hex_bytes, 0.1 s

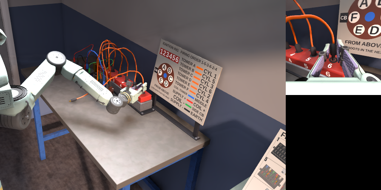R 48 767 1438, 55 -2 84, 84 0 -55, 18. Base. Camera 909, 3 50 87, 100 -7 0

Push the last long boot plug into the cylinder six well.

800800800800800800FEF800800800
